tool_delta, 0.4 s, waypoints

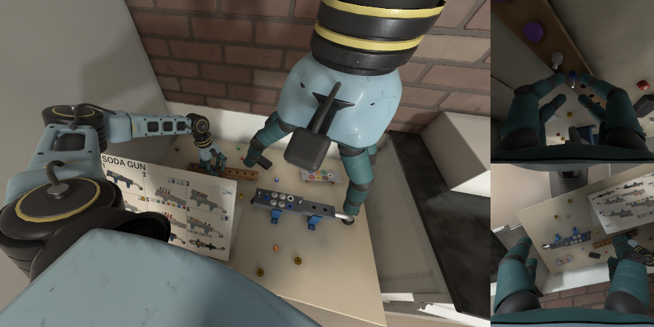R 73 182 128, 0 100 0, -86 0 50, 112, tips 19 -66 131, 19 66 131, -19 66 131, -19 -66 131. L -124 608 431, 20 96 -19, 69 0 73, 20, tips 18 18 132, 19 -18 131, -19 -17 131, -19 17 131. Base. Camera 1497, 0 80 60, 100 0 0

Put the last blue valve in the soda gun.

R500500500 L500501502500500500491t500496499i500505500m500505500r500496500 B500500500
